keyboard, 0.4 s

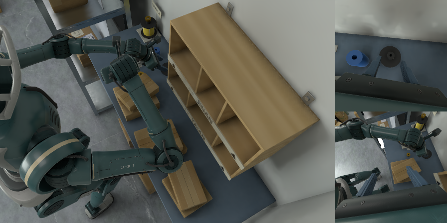R -155 739 513, -25 82 51, 90 0 44, 82. L 0 994 740, 58 79 21, 33 0 -94, 54. Base. Camera 1053, 2 90 44, 100 -2 0

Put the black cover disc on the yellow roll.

L> d6 f10 w2
